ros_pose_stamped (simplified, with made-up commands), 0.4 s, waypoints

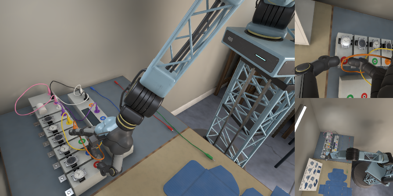R 805 334 98, 50 7 -86, 47 -85 21, 19, tips 0 -22 158, 30 124 158, 0 20 160, -30 124 158. Base. Camera 756 662 612, -22 -76 -61, -97 21 9
pose: {position: {x: 0.8050, y: 0.3335, z: 0.0978}, orientation: {x: 0.927, y: 0.267, z: 0.261, w: 0.039}}
gripper: {position: 0.0187}
thumb: {thumb_x: 0.0000, thumb_y: -0.0222, thumb_z: 0.1579}
index: {index_x: 0.0303, index_y: 0.1237, index_z: 0.1578}
middle: {middle_x: 0.0000, middle_y: 0.0198, middle_z: 0.1601}
ring: {ring_x: -0.0303, ring_y: 0.1237, ring_z: 0.1577}
base: {forward: 0.0000, left: 0.0000, turn_left: 0.000}

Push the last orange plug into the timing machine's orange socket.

pose: {position: {x: 0.8053, y: 0.3339, z: 0.0976}, orientation: {x: 0.922, y: 0.276, z: 0.262, w: 0.076}}
gripper: {position: 0.0190}
thumb: {thumb_x: 0.0000, thumb_y: -0.0220, thumb_z: 0.1576}
index: {index_x: 0.0303, index_y: 0.1249, index_z: 0.1566}
middle: {middle_x: 0.0000, middle_y: 0.0205, middle_z: 0.1600}
ring: {ring_x: -0.0303, ring_y: 0.1248, ring_z: 0.1567}
base: {forward: -0.0002, left: 0.0000, turn_left: 0.000}
